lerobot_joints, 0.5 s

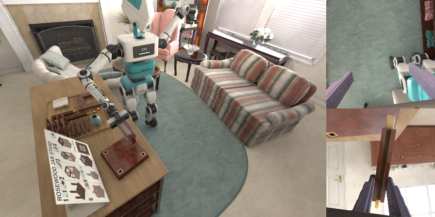R joints 61 61 -75 74 37 -5 -123, 730 -414 984, 94 16 -30, -10 97 22, 25. L joints 8 137 23 104 -35 102 -153, 298 324 1267, 0 0 -100, 0 -100 0, 128. Torso joints 390. Base. Camera 1264 -607 1716, -59 45 -67, 56 82 6
{"right_j1.pos": 61.0, "right_j2.pos": 60.6, "right_j3.pos": -75.1, "right_j4.pos": 74.2, "right_j5.pos": 36.5, "right_j6.pos": -4.8, "right_j7.pos": -123.1, "right_grip.pos": 20, "left_j1.pos": 8.2, "left_j2.pos": 137.0, "left_j3.pos": 23.4, "left_j4.pos": 104.1, "left_j5.pos": -35.1, "left_j6.pos": 102.1, "left_j7.pos": -152.7, "left_grip.pos": 100, "t1.pos": 389.6, "forward.pos": 0.0, "left.pos": 0.0, "turn_left.pos": 0.0}

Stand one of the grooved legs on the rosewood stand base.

{"right_j1.pos": 42.2, "right_j2.pos": 38.6, "right_j3.pos": -39.0, "right_j4.pos": 56.5, "right_j5.pos": 4.0, "right_j6.pos": 8.1, "right_j7.pos": -131.5, "right_grip.pos": 0, "left_j1.pos": 8.2, "left_j2.pos": 137.0, "left_j3.pos": 23.4, "left_j4.pos": 104.2, "left_j5.pos": -35.1, "left_j6.pos": 102.1, "left_j7.pos": -152.7, "left_grip.pos": 100, "t1.pos": 389.4, "forward.pos": 0.0, "left.pos": 0.0, "turn_left.pos": 0.0}
